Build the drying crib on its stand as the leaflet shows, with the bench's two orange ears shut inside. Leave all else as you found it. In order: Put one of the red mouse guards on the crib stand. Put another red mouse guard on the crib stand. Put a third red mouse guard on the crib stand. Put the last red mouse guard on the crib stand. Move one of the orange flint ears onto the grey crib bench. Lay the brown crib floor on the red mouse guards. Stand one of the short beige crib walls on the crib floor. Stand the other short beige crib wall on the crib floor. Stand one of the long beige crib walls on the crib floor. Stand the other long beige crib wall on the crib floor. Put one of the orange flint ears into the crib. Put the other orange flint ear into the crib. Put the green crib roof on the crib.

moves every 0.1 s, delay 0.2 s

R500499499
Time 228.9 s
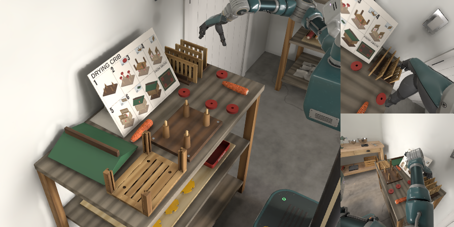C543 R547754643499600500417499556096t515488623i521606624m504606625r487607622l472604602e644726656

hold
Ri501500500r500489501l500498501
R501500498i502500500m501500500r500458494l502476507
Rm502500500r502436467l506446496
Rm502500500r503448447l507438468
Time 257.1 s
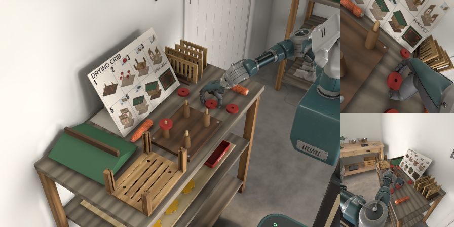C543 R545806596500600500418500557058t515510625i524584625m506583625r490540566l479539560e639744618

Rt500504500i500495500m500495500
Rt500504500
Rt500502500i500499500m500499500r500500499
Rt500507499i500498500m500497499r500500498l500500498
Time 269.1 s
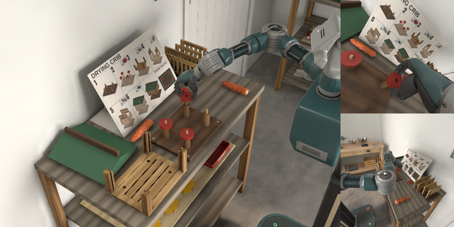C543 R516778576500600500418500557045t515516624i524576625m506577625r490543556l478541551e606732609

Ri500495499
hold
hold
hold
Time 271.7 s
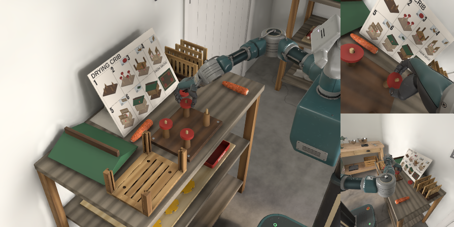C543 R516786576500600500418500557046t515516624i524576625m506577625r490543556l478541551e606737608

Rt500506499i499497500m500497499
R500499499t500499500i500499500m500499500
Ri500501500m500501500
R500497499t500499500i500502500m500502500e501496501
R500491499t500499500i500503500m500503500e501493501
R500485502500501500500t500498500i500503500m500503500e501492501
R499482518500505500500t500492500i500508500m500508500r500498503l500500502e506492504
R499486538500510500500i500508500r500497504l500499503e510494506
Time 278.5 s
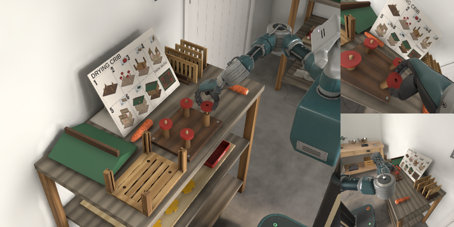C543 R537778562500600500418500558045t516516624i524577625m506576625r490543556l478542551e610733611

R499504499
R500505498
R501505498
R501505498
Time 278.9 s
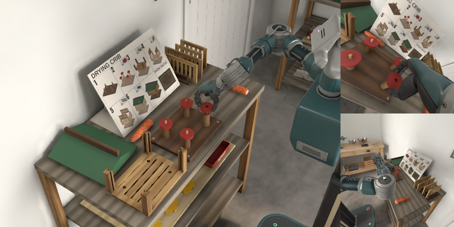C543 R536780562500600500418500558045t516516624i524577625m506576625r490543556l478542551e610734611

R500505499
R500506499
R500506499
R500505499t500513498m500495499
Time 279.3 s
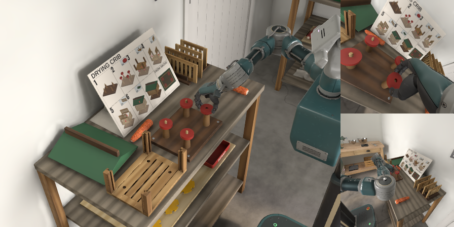C543 R536783562500600500418500558045t516516624i524577625m506576625r490543556l478542551e610735611

R500505499
R501505498
R501506498
R500505498
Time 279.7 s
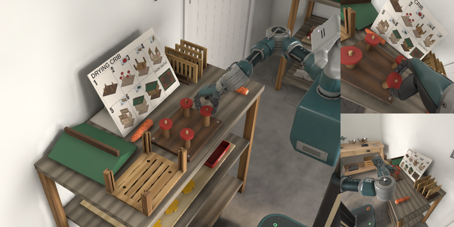C543 R536785562500600500418500558045t515517624i524577625m506577625r490543556l478542551e611736611

R500504499
Re500496500
hold
hold
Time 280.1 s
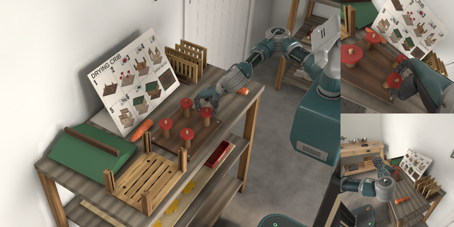C543 R536786562499600500418500558045t515516624i524577625m506577625r490543556l478542551e611737611

hold
Rt501510499i500495499m500496499
R500500499t500503500i500498500m500499500
Rt500499500i500501500m500501500
R500498499t500499500i500501500m500501500
R500492499t500499500i500502500m500502500
R497484498t500498500i500503500m500503500
R481477496501500500500t500497500i500503500m500503500
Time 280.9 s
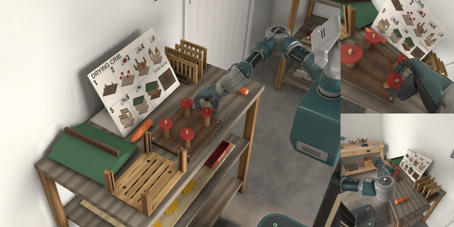C543 R536786562500600500418500558049t515514624i524578625m507578625r490543556l478542551e611736611

R461477494m500503500r500499502l500499501
R443484492501500501500r500497503l500499504
R435492491501500502500i500501500r500499505l500499503
R432498491r500499503l501499505e459498467
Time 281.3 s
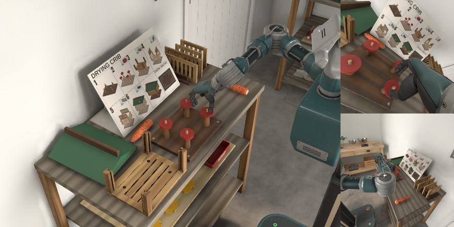C543 R523777560500600500418500558055t515512624i524581625m507582625r490542558l478541553e601732606

R432501491502499502500r500501504l501499504e459497463
R432504491502499503500r500499505l501499504e462500460
R432506490502500503500r500499505
R434509491502500503500
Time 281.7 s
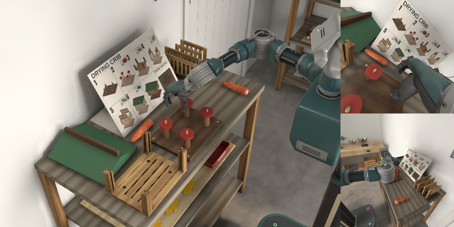C543 R495777558498600502418497557055t515511624i524582625m507582625r490541563l479539558e585731592

R440517491502500503500l500500501
R457524495
R475529497
R491527499
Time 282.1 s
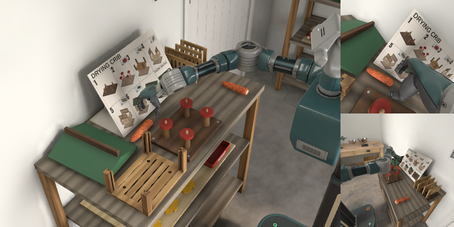C543 R472783555496600504418495557056t515511624i524582625m507582625r490540566l479539559e572734572

R498520500
R501510500
hold
hold
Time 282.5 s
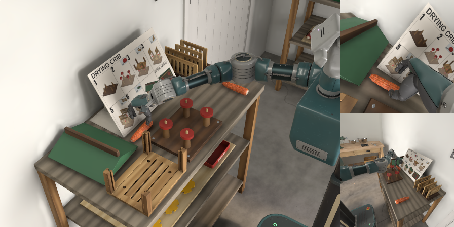C543 R469791555495600504418494557056t515511624i524582625m507582625r490540566l479539560e571739568

hold
hold
R501500500
R502500500
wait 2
R501499500
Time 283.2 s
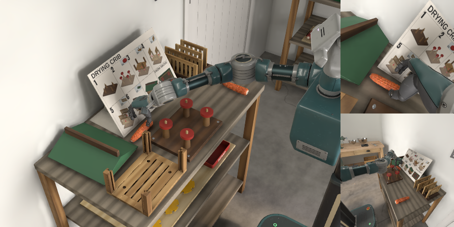C543 R469792555495600504418494557056t515511624i524582625m507582625r490540566l479539560e571739569

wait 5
R501508499500499501500t500505500i500495500m500495500
R501518498500498501500
R501527498500497500500t500505500i500495500m500495500e500512497
R500529498i500499500m500499500e500511494
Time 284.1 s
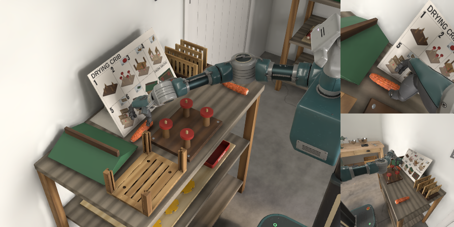C543 R469793555494600504418493556051t515513624i524580625m507580625r490540566l479539560e571741569

R500523498500498500500t501511499i499495500m500495499r500500498l500500498e501511495
R501515498t500501500i500499500m500499500r499500500l501500500
R501507499t500507499i499495500m500495499r500500499l500500499
Rt499496500i500501500m500501500r500500501l500500501
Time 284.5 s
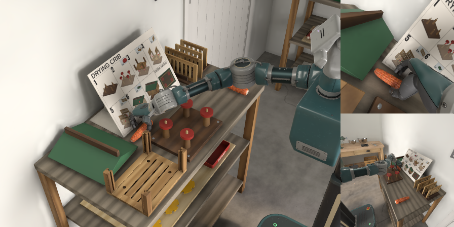C543 R469804555494600504416493554039t515521624i524575625m507575625r490540565l478539559e571745567

hold
Rt500496501m500503501
hold
Rt500505500i500496500m500496500
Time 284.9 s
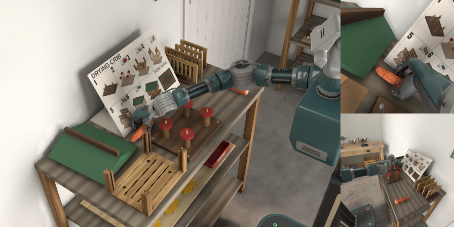C543 R469805555494600504416493554041t515519624i523575625m507575625r490540566l478539559e571746567

Rt500506500m500495500
Rt500506500i500496500m500495500
Rt500504500i500496500m500496500
Rt500504500i500496500m500495500
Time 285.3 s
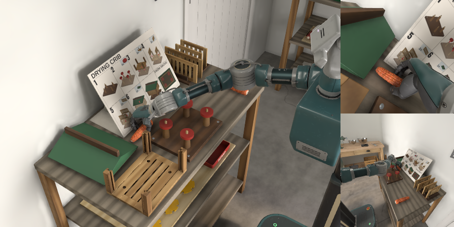C543 R469805555494600504416493554033t515523624i523571625m507571625r490540566l478539560e571746567

Rt500504500i500496500m500495500
Rt500504500i500496500m500495500
Rt500499500i500496500m500501500
Rt500505499i500499500m500498499
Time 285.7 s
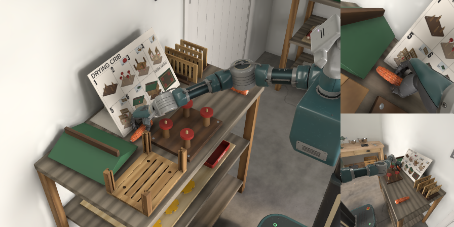C543 R469805555494600504416493554026t515526625i524567625m507567626r490540566l478539560e571746567

Rt501511497i500497499m499496498r500500497l501500498
Rt501517495i499495498m499493497
Rt501515496r500500497l501501497
R502494499i499493499m500492498r500500497l501500497
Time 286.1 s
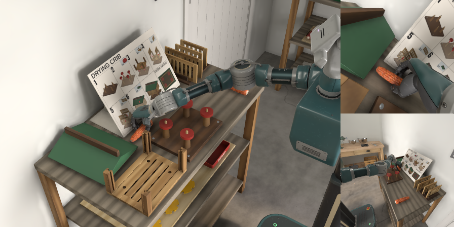C543 R469805555494600504416493554024t515528624i524567625m506567625r490540564l479539558e571746567

R502485499i499493499r500500497
R504470502500498501500m500493498r500500497l500500498
R508455507500495500500r500500497l500500498
R518450517500489500500e516475539
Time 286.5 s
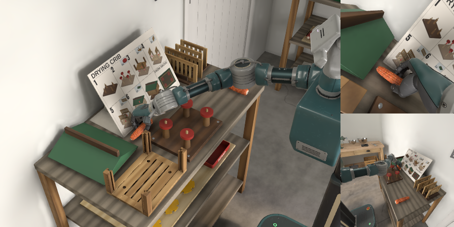C543 R469800555494600504415493553023t515528624i523566626m506566625r490540561l479539555e572743569

R532455529500481499500r500501497l500501498e532477557
R544465540501475499500e545484566
R549470544500472498500e552489562
R550475542500470498500r500501499l500501499e554493553
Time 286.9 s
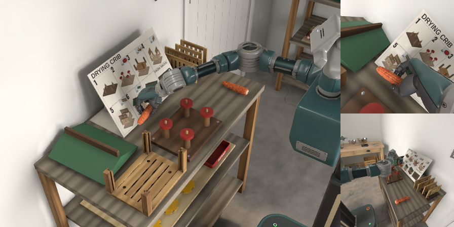C543 R480782565494600503406493533023t515528624i523566626m506566625r490541558l479540553e583735590

R552480540500469498500e555499545
R555487536500469498500e555501538
R557495533500469498500r499501499l500501499
R559501529500469499500
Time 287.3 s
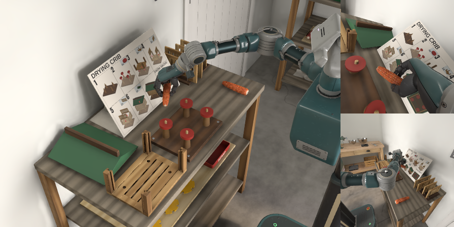C543 R501774581496600501400496492023t515528624i523566626m506566625r490541557l478541552e606733609

R561508525500469498500
R563515522500470498500
R563520519500470498500
R562526516500471498500e543514507
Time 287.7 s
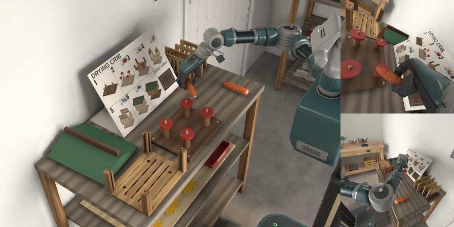C543 R525776591497600500412498452023t515528624i523566626m506566625r490542556l478542551e627738617

R558531514500472498500e538512504
R548537511500477498500e530511502
R535541508500484499500
R521541504500490499500
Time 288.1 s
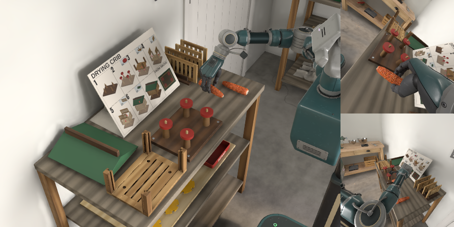C543 R548788597499600500435499424023t515528624i523566626m506566625r490542556l478542551e643742619

R510536502
R503528499
R500519499
R500511499
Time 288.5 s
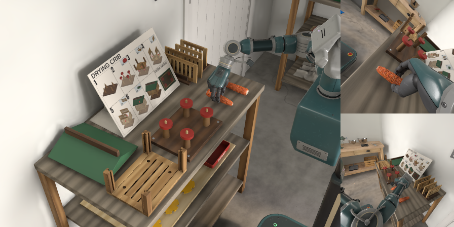C543 R554803599500600500443500418023t515528624i523566626m506566625r490542556l478542551e646748618

hold
hold
Rt500510497i500495498m500495498r500501500
R500500498t500503499i500498499m500498499
R500499498t500499500i500501500m500501500r500499500
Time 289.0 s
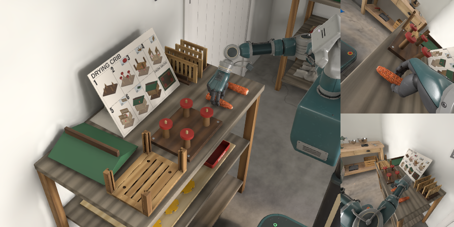C543 R554805599499600500442500418023t515528624i523566626m506566625r490542556l478542551e645749618

R501498499t500499500i500502500m500502500r500499500
R501498499t500499500i500503500m500502500
R500496499t500498500i500503500m500502500
R500490498t500495500i500506500m500505500r500500501l500499501
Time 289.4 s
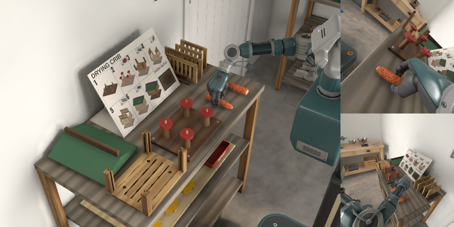C543 R554805599500600500442500418028t515525624i523568625m506568625r490542556l478542551e646749618

R499482497t500491500i500508500m500509500r500499504l501497503
R497467491t500493500l500499503
R494455482500500501500r500499507l501499505e496482503
R487451466500500502500l501499504e488483502
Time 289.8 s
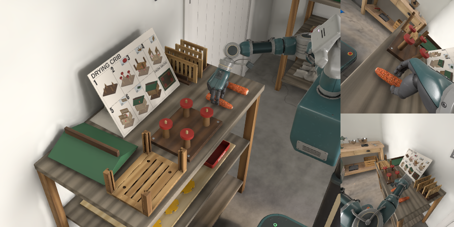C543 R553800598499600500442500418041t515519624i523575625m506575625r490541558l478540553e645747618

R482457453499499502500r500500504l500500503e480488500
R477465443499499503500r500500502l500500502e472493498
R475470440499500503500r500500502l500500502e467494496
R475475437499500503500e464494494
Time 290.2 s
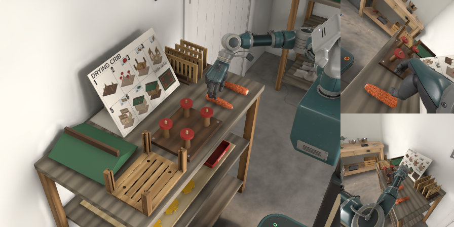C543 R548782584497600499443498418045t515517624i523577625m506577625r490540564l478540557e638741619

R475479436498500503500e460494491
R474483436498500504500e458495488
R474486435499500504500e456495485
R474487435499499503500e452493480
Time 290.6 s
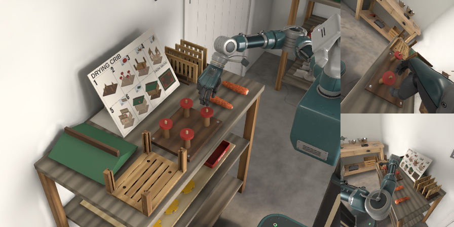C543 R535772557492600498443494418046t515517624i523577625m506577625r490540566l478539559e622738615

R474489434499499503500e450493475
R473491435498500503500e451494471
R473492435499500504500e453493468
R474493436499500504500
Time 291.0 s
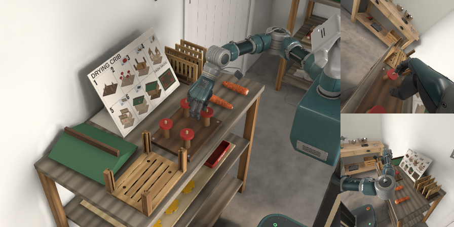C543 R525768534489599497444491418046t515517624i523577625m506577625r490540566l478539559e602735606

R475495439499500503500
R479502448499500502500
R484509460499500502500
R491515478
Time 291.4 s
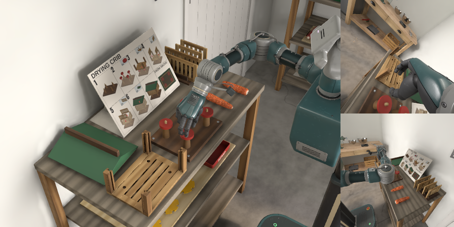C543 R514766510485599495444488418046t515517624i523577625m506577625r490540566l478539559e585733592

R497515492
R501510499
R502504499500500501500
R501500499
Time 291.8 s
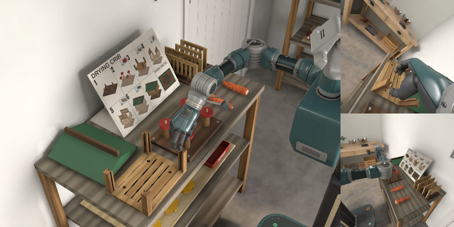C543 R510771502484599495444487418046t515517624i523577625m506577625r490540566l478539559e582736588

hold
hold
hold
hold
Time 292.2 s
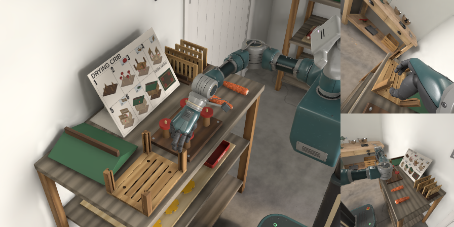C543 R511772502483598495445486418046t515517624i523577625m506577625r490540566l478539559e582736588

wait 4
R500501498
hold
hold
hold
R501509499t500503500i500498500m500498500e502502502
R501520499t500504500i500499500
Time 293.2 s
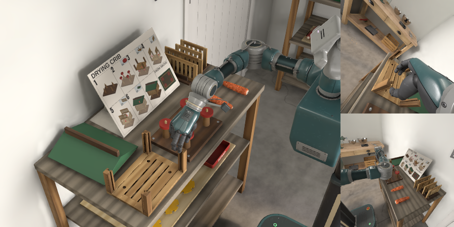C543 R510772502483598495445486418046t515517624i523577625m506577625r490540566l478539559e582737588

R501535500t501513498i500494499m500494499r500500498l501500499
R501544500t501500500i501500500m500500501r500500501l501500501
R501545499t501507499i500495500m500496499r500500499l500500499
R501538499t500495501i500500501m500500501r500500501l500500501
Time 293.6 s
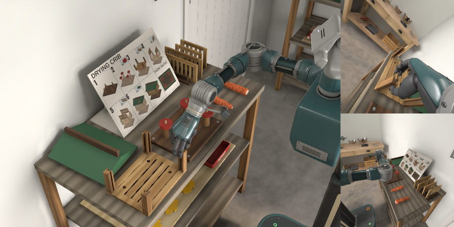C543 R510784502484598495445486418033t515525623i524573625m506573625r490540565l479539559e583743588

R501526499
R501517499
R500508499i500501500
hold
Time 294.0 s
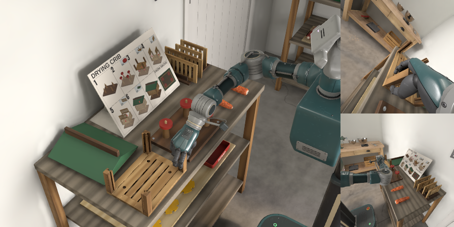C543 R511797502484598495445486418038t515520624i524573626m506573626r490540566l479539560e584750587

hold
R501499499
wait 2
Rt500503500i500497500m500496500
Rt500505500i500494500m500494500
Rm500494500
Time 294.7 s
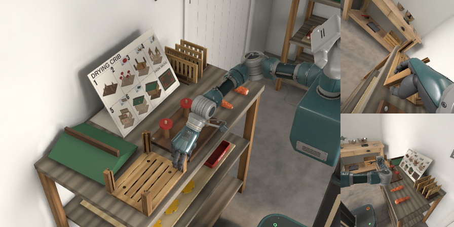C543 R511797502483598495445486418037t515521624i524573626m506573626r490540566l479539560e584750587

Rt500504500i500494500m500494500
Rt500504500i500494500m500494500
Ri500494500m500494500
Rt499504500i500494500m500499499
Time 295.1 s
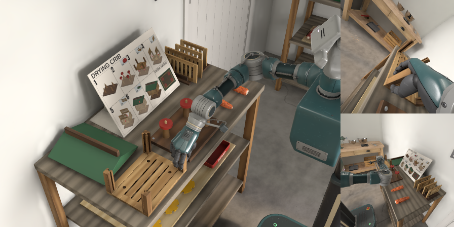C543 R511797502483598495445486418023t516527624i524565626m506565626r490540566l479539560e584750587

Rt499500500i500498500m500498499
Rt501513497i499493498m499492497r500500499l500500499
Rt503526491i498487495m499486494r500500497l500500497
R501499499500500501500t504534486i497483493m499482492l501500497
R501495499498500504500t504533486r500500497
R502488500496500508500t504534486i497482493m499482492r500500497l501501498e508500509
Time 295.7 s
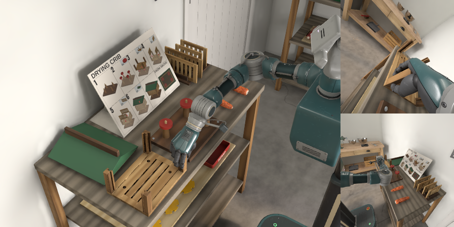C543 R510797502483598495445486418019t515529624i524562626m506563625r490540564l478539558e584750587

R502478501496500509500l500500498
R503468502496499508500m499481491r500500497l500500498
R505457506497499506500t503533486r500500497l500500498
R508451512
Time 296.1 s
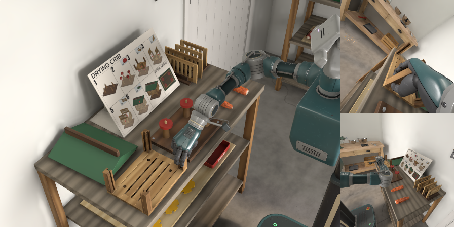C543 R511791502475596491446479419018t516530624i524563626m506563626r490540562l479540555e587749591

R512451521r500501497l500501498
R516457529500501501500
R520465538e529482528
R522472543m498480490r500501498l500501498e535485530
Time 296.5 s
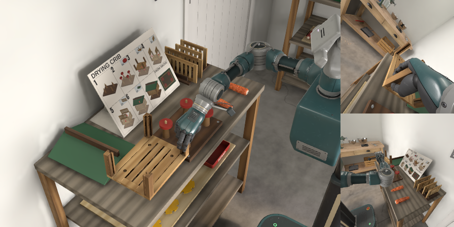C543 R515771510472595489447476419018t516530624i524563626m507563626r490541558l478541553e592740598

R524479546
R526485547
R527489548
R528494548i497480492r499501499
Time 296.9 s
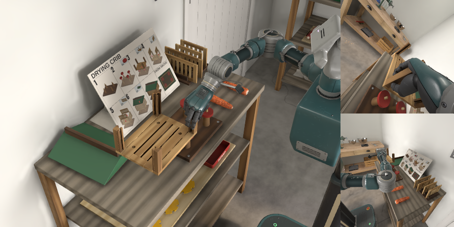C543 R523763526472596489447476419018t516530624i524563626m505563626r490542557l478542551e607736610

R529498547e551504519
R530501546e553505516
R529504543500501502500e552506512
R528506539e550506509
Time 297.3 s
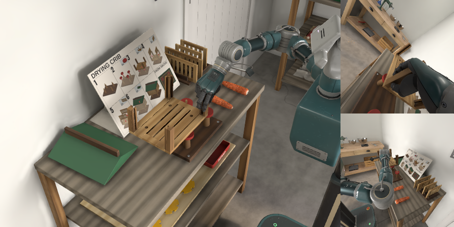C543 R537761548472595489447475419018t516530624i524563626m505563626r490542556l478542551e627737617

R523506532
R519505525
R513504517
R509502511
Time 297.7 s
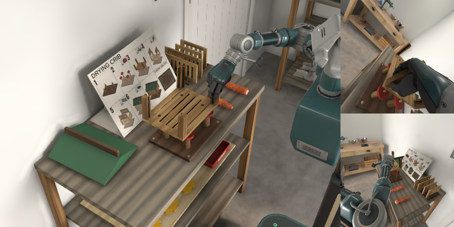C543 R546763561471595490446475419018t516530624i525563626m505563626r490543556l478542551e644739620

R504501504
hold
hold
R500498498499500502500
